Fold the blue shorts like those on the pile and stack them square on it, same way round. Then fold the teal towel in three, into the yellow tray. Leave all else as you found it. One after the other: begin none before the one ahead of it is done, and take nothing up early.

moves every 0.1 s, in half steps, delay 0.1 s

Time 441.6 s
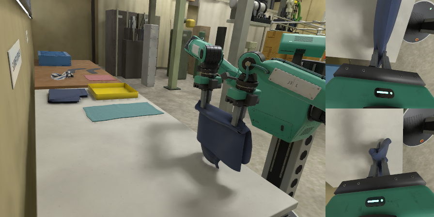C518 R550564471502600495590500544011e549508567 L570563427498600505590500543011e648536379

R502458504 L502458502e502464510
R502462504 L504462502e500476508
R502466502 L502468500e502476508
R502472502 L502472500e504472508
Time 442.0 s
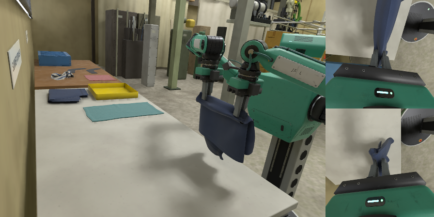C518 R550556471502600495590500544011e550505567 L571555427498600505591500543011e649528381

R502478502 L502476502e504474508
R502484502 L502482502
R502488502 L502488500
L502494500
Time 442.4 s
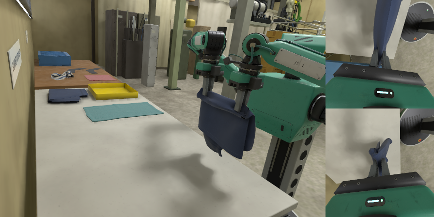C518 R550553471502600495590500544011e551504566 L571551427498600505590500543011e649525382

hold
R502498504
hold
hold
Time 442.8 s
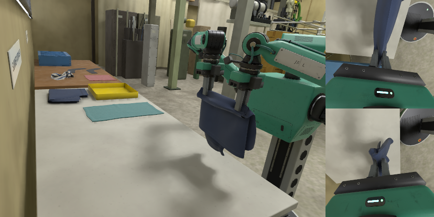C518 R550553471502600495590500544011e551504567 L571551427498600505590500543011e649525382

hold
hold
hold
hold
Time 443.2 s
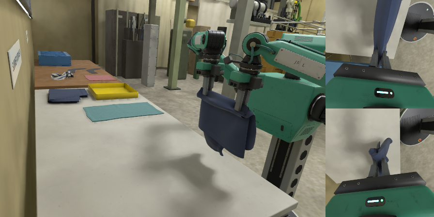C518 R550553471502600495590500544011e551504567 L571551427498600505590500543011e649525382

hold
hold
hold
hold
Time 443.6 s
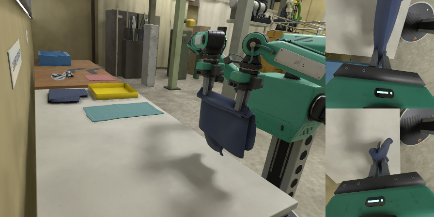C518 R550553471502600495590500544011e551504567 L571551427498600505590500543011e649525382

hold
hold
hold
hold
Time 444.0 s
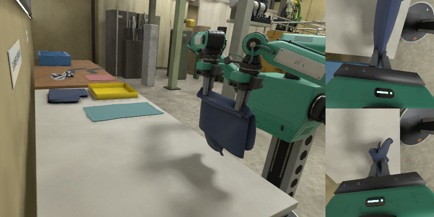C518 R550553471502600495590500544011e551504567 L571551427498600505590500543011e649525382

hold
hold
hold
hold
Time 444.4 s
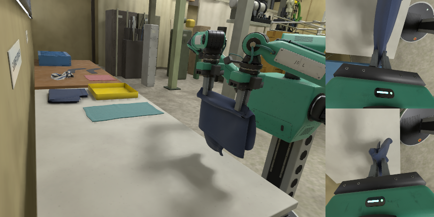C518 R550553471502600495590500544011e551504567 L571551427498600505590500543011e649525382

hold
hold
hold
hold
hold
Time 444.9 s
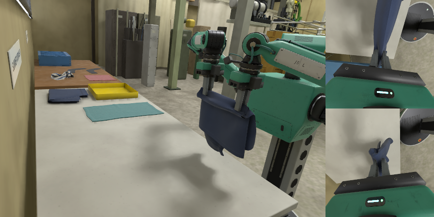C518 R550553471502600495590500544011e551504567 L571551427498600505590500543011e649525382

B501498500
B502495500
B504491499
B506486498
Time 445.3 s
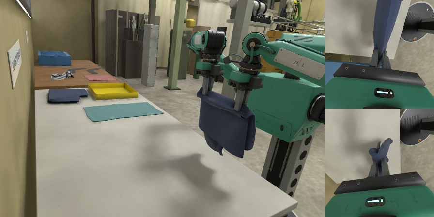C518 R549553472502600496590500544011e550504568 L570551428498600505590500543011e647525383

B508481498
B510477498
B512473498
B514469498
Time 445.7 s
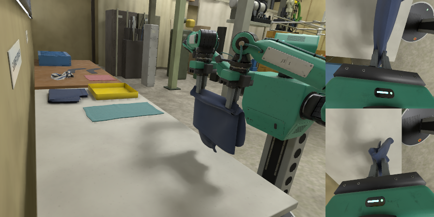C518 R541553479502600495590500544011e542504575 L561551435498600505591500542011e638525390

B516466497
B517462496
B518458496
B520454496
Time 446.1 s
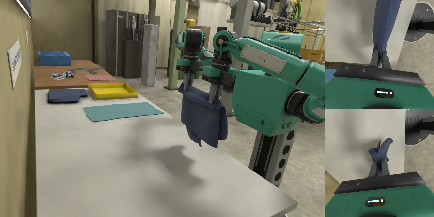C518 R528553490502600496590500543011e528504588 L547551446498600505591500541011e623525401

B522451496
B523448495
B524446495
B525443495
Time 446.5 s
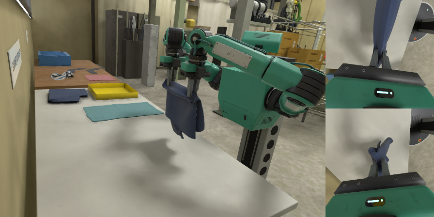C518 R508553507502600495591500541011e510504605 L527551462498600505592500540011e602525417

B526440495
B527438494
B528437494
B529435494
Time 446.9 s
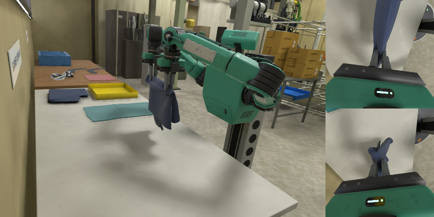C518 R486553528502600495592500540011e488504626 L504551483498600505592500538011e577525436

B530433494
B530432494
B530432494
B530431494
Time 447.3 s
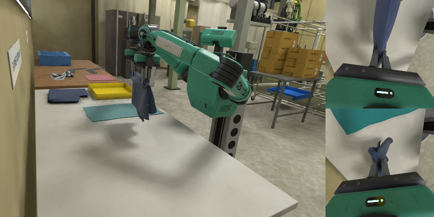C518 R460553551502600495592500538011e465504649 L478551505498600505593500537011e550525458

B530431494
B530431494
B530431494
B530432494
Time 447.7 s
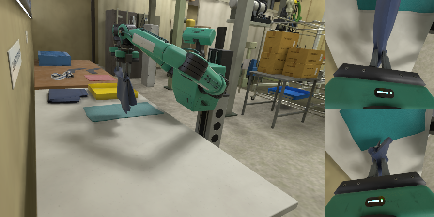C518 R435553575502600495593500537011e441504673 L452551530498600505594500535011e523525481

B530433494
B529434494
B528436494
B527438494
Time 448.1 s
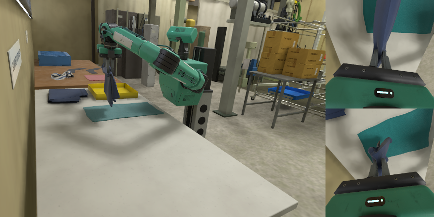C518 R411553599502600495594500535011e419504697 L427551553499600505594500534011e498525503

B527440494
B526441495
B525444495
B523447495
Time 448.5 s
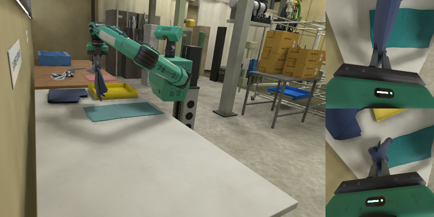C518 R390553621502600495594500534011e400504718 L405551575499600505595500532011e475525523

B522450495
B521453496
B520456496
B518459497
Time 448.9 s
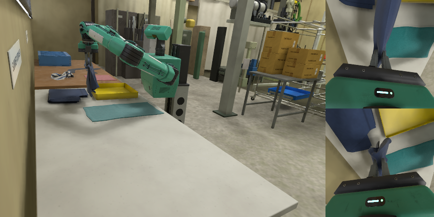C518 R373553639502600495595500532011e385504736 L387551593499600505595500531011e457525540

B516463497
B514468497
B513472497
B511475498
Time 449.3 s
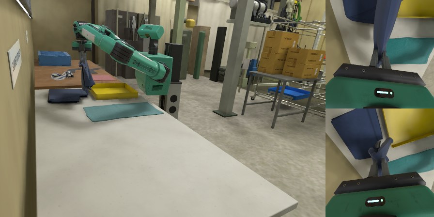C518 R361553653502600495595500531011e374504748 L374551607499600505595500530011e445525552

B509479498
B507484499
B505488499
B503492499
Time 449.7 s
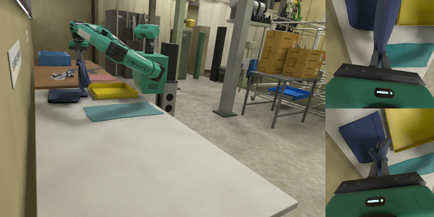C518 R354553660502600495595500531011e369504755 L368551614499600505596500529011e439525558

hold
hold
hold
L502498500
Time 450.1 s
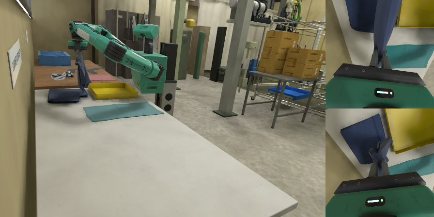C518 R353553661502600495595500531011e368504755 L367551615499600505596500529011e438525558

hold
hold
hold
hold
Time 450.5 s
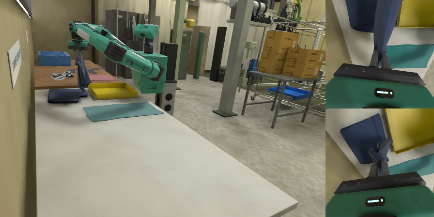C518 R353553661502600495595500531011e368504755 L367551615499600505596500529011e438525559

hold
hold
hold
hold
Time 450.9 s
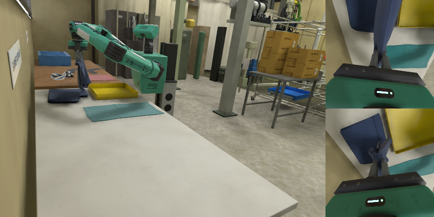C518 R353553661502600495595500531011e368504755 L367551615499600505596500529011e438525558

hold
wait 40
R502498508500500500500 L504498506
R501498514 L505498514500500500500
R501496522500498500500 L507498522500498500500
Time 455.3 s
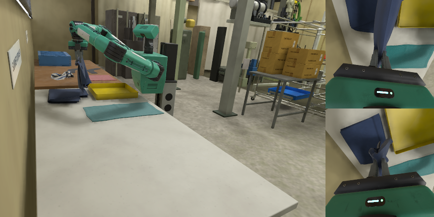C518 R353553662502600495595500531011e368504757 L367551616499600505596500529011e438524559

R503496530 L507496530
R502498538500498498500 L508496536500498498500
R500498544500496498500 L510498543500496498500
R500498548500496498500 L512498551500496498500
